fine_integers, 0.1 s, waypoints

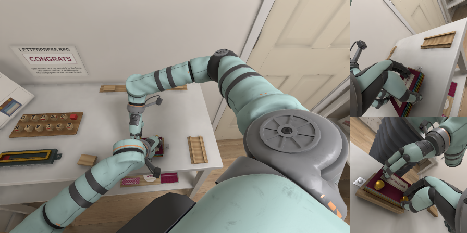R 407 -166 867, 0 -1 -100, -65 76 -1, 11, tips 12 28 104, 18 52 106, 3 51 105. L 320 -174 863, 1 -1 -100, -49 87 -2, 52, tips 13 -7 104, 18 -72 105, 4 -72 105. Base. Head -40 49. Camera 90 -51 1416, 45 -42 -79, -64 -77 5
40740,-16568,86726,-10792,29502,-133,1070,1182,2822,10429,1788,5221,10568,332,5083,10488,32008,-17424,86261,-7972,30278,-266,5233,1275,-682,10435,1783,-7164,10488,351,-7185,10522,0,0,0,-6983,8501

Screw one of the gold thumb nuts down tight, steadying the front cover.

40639,-16668,86759,-6745,30650,-26,0,1380,3804,10076,1699,4392,10317,333,4817,10384,32081,-17201,85514,-8017,30360,55,5384,1292,-696,10435,1779,-7182,10488,343,-7306,10688,-29,-13,-2,-6854,8521
